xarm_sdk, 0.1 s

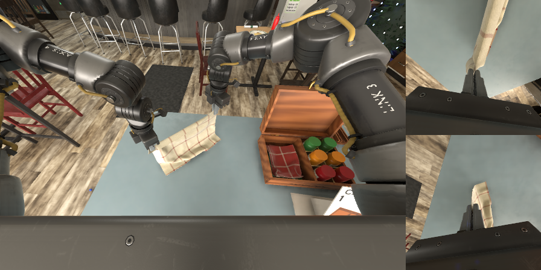R 596 -59 197, 3 3 -100, -80 -59 -4, 2. L 401 207 192, -2 8 -100, -80 -59 -4, 3. Base. Head 0 54. Camera 123 0 662, 58 0 -81, 0 -100 0
right.set_servo_cartesian([596.3, -58.7, 196.9, -177.9, 0.3, -53.5])
right.set_gripper_position(19)
left.set_servo_cartesian([401.3, 206.6, 191.6, -178.0, 4.5, -53.4])
left.set_gripper_position(22)
base.move(0.0, 0.0, 0.0)
head.move(-0.1, 54.4)

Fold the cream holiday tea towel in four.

right.set_servo_cartesian([611.8, -46.5, 180.3, -176.9, 0.1, -53.5])
right.set_gripper_position(0)
left.set_servo_cartesian([416.5, 219.0, 175.0, -176.6, 3.8, -53.2])
left.set_gripper_position(32)
